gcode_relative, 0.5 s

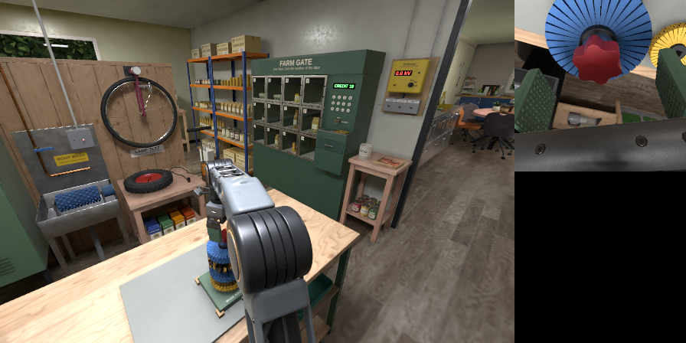R 498 -146 263, -1 1 -100, 52 -86 -1, 94. Base. Camera 12 109 691, 72 -57 -40, -62 -78 0

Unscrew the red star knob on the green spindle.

G91 G1 X-0.3 Y1.1 Z-35.2 A0.0 B0.0 C0.0 S62.0
